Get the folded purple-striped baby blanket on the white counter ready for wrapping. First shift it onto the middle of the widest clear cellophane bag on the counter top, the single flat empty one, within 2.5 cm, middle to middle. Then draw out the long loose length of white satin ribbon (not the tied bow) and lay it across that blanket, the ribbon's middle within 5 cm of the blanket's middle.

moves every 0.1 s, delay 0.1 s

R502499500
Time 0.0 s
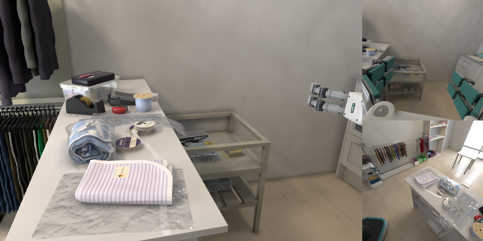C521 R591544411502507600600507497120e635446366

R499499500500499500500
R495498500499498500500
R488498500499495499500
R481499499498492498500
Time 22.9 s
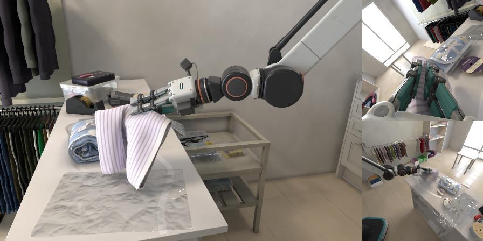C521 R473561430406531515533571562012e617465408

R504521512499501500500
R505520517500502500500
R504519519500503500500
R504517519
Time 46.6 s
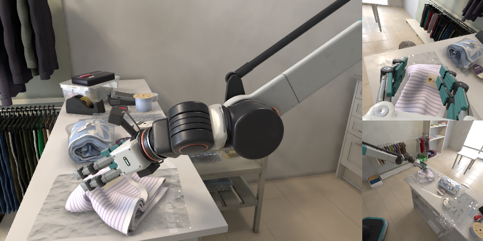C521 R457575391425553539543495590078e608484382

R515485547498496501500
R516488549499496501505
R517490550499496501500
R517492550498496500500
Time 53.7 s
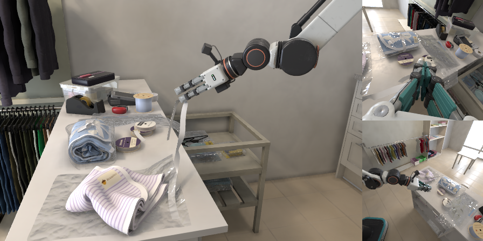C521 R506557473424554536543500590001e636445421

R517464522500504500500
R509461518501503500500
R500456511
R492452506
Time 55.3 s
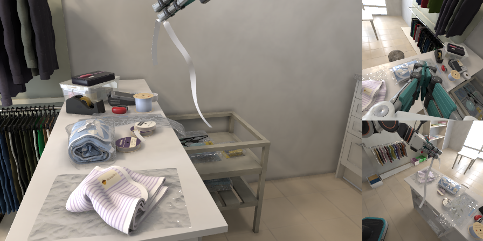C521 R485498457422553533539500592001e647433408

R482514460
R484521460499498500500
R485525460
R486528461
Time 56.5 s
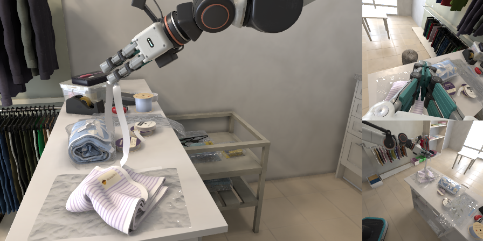C521 R460535402420553529534500594001e622457390

R486527463
R486527464500499500500
R486529466500499500500
R487532470
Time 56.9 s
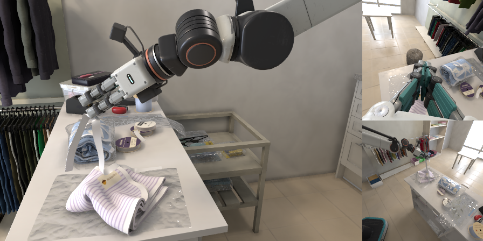C521 R452548386420553528533500595001e614470383

R490533478500499500500
R493532483
R498532488
R502532491
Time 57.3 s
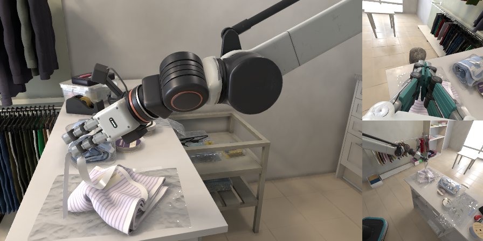C521 R448562378420553527532500595001e609484378

R506530492
R510529491
R512528490
R513527490
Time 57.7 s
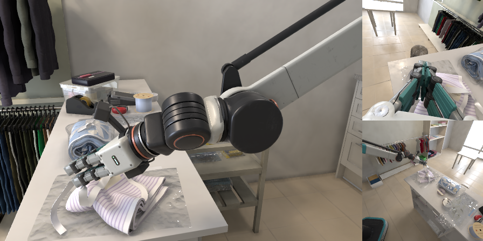C521 R451576374419553527532500595001e607491376

R513525491
R512523492
R511520493
R509516494
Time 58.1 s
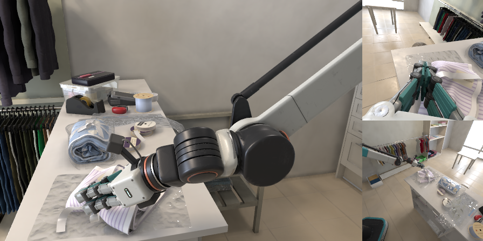C521 R456588370419553527532500595001e607496373

R507510496
R504505498
R503501499
hold
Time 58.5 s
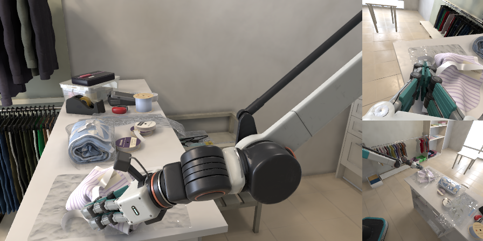C521 R458593368420553527532500595001e606498373

hold
hold
hold
hold
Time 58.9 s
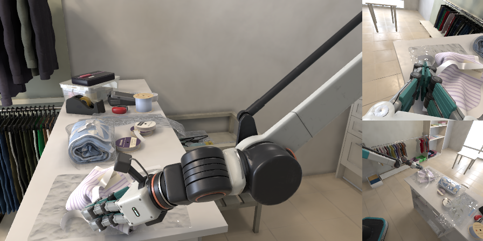C521 R458593368420553527532500595001e606497373

R501497501
R501494501
R500489502
R499482503
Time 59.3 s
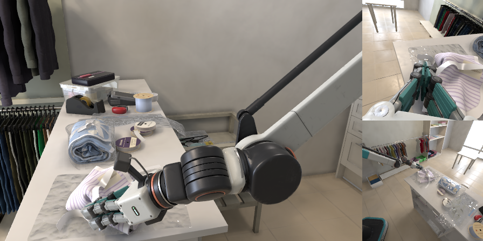C521 R458592368420553527532500595001e607496373

R499475504
R498466505500501500500
R498459508
R501455513500501501500
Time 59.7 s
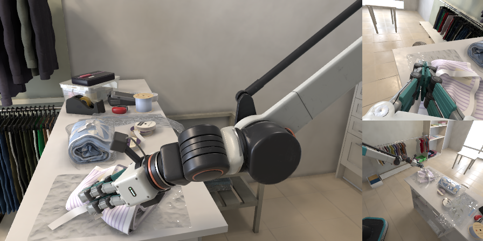C521 R456578371420554528533500594001e609487374

R503454517500502501500
R505455521
R507456525500502501500
R510456529500502501500
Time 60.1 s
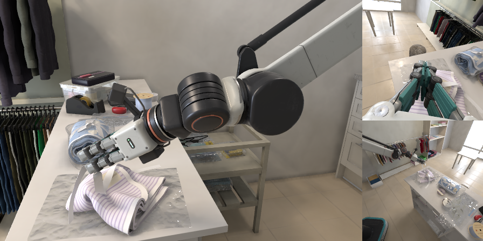C521 R458561379421553529535500594001e614472379

R512457530500502500500
R514459533500503500500
R516461534500504501500
R517463535501504501500
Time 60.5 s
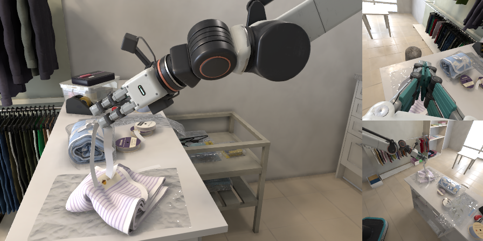C521 R463543392422553532538500592001e621458385

R517464535501503500500
R518465537500503500500
R519465538500504500500
R519466539500504501500
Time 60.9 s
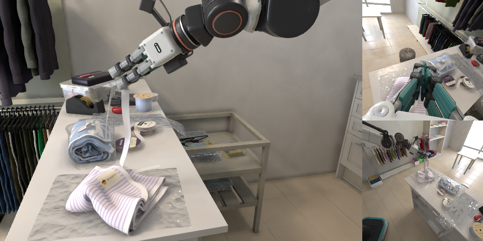C521 R470528408423553536543500590001e630446391

R519468539500503501500
R520470541501503500500
R521473541501503500500
R521474541500503500500
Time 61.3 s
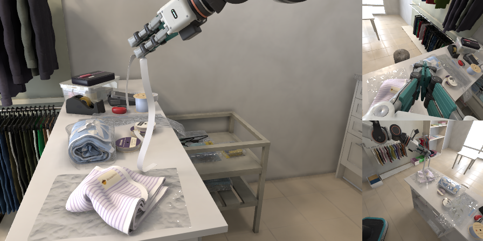C521 R479515426425553540547500588001e639437397

R522475543500503501500
R522475543
R521476541500502500500
R518480534500502500500
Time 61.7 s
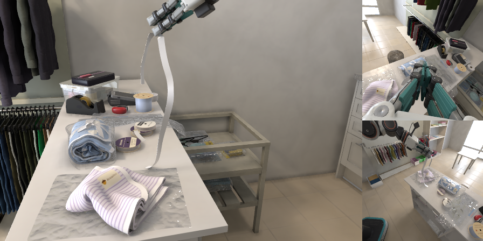C521 R488504444426553542550500587001e648431403

R514485527501502500500
R510489519
R506492511500501500500
R504495505
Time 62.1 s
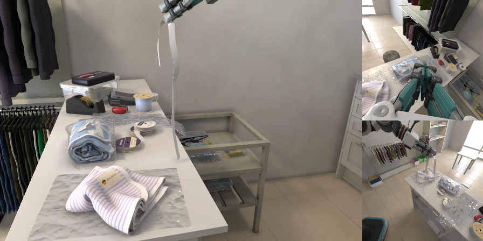C521 R493498455428553544552500586001e652429405

R503497502
hold
hold
hold
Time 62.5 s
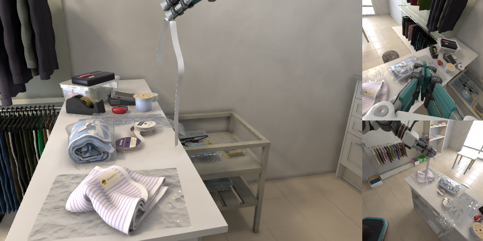C521 R493498456428553544552500585001e652429405

hold
hold
hold
hold
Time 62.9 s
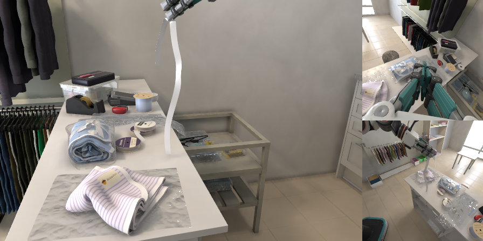C521 R493498456428553544552500585001e652429405

hold
hold
hold
hold
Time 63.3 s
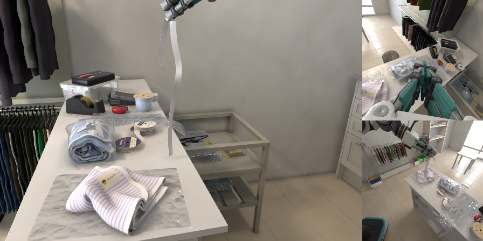C521 R493498455428553544552500585001e652429405

hold
hold
hold
hold
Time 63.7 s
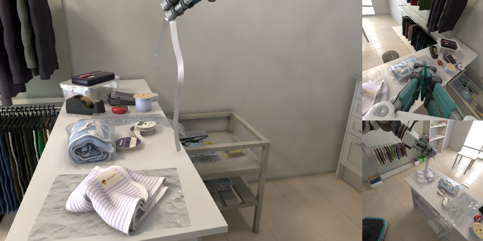C521 R493498455428553544552500585001e652429405

hold
hold
hold
hold
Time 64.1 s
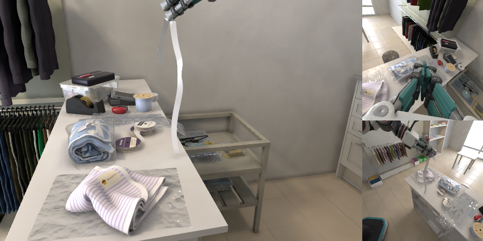C521 R493498455428553544552500585001e652429405

hold
hold
hold
hold
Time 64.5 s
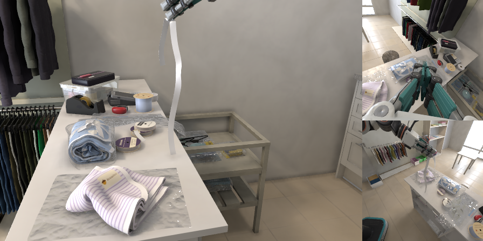C521 R493498455428553544552500585001e652429405

hold
hold
hold
hold
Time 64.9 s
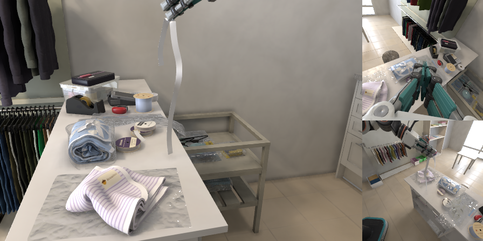C521 R493498455428553544552500585001e652429405

hold
hold
hold
hold
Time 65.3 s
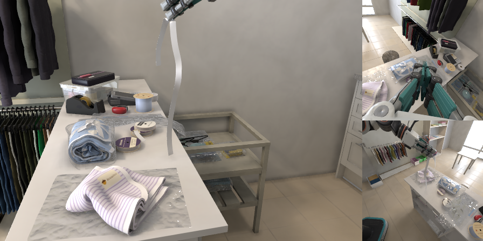C521 R493498455428553544552500585001e652429405

hold
hold
hold
hold
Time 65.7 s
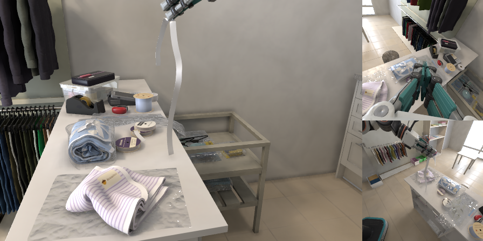C521 R493498455428553544552500585001e652429405

hold
hold
hold
hold
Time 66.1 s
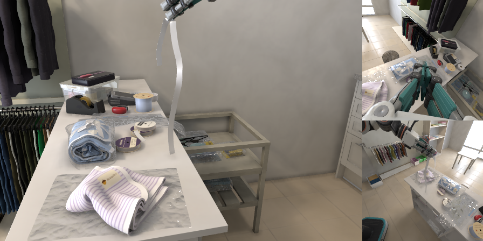C521 R493498455428553544552500585001e652429405

hold
hold
hold
hold
